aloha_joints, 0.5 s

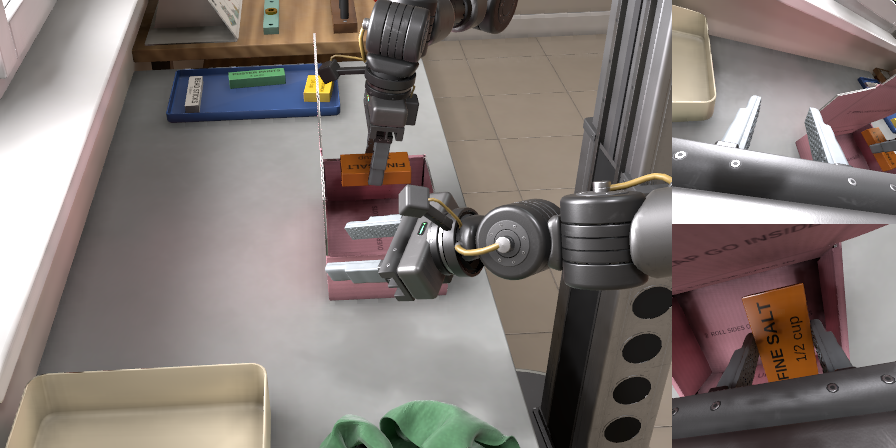R joints -4 8 -48 116 -22 -103 73, 270 -49 105, 15 -1 -99, -7 -100 0, 55. L joints -36 38 -4 121 -15 -4 40, 345 267 193, 76 -53 -38, -47 -85 25, 50. Torso joints 926. Base. Camera 429 1035 775, -8 -81 -58, -99 11 -3
[-0.631, 0.669, -0.078, 2.118, -0.269, -0.075, 0.706, 0.45, -0.074, 0.143, -0.835, 2.022, -0.381, -1.790, 1.280, 0.50, 0.926, 0.000, 0.000, 0.000]

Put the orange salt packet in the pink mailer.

[-0.631, 0.670, -0.077, 2.116, -0.269, -0.072, 0.707, 0.45, 0.000, 0.210, -0.948, 1.856, -0.386, -1.598, 1.408, 0.48, 0.926, 0.000, 0.000, 0.000]
